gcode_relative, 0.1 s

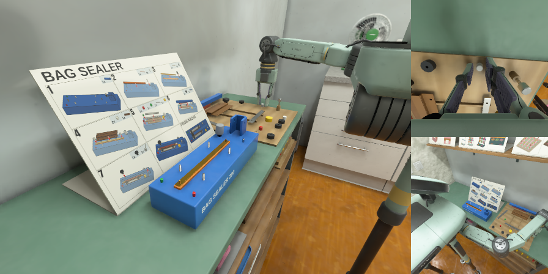R 577 -502 34, 0 0 -100, -100 -6 0, 25. Base. Camera 323 460 323, 46 -77 -45, -86 -51 0

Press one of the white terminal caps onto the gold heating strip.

G4 P0
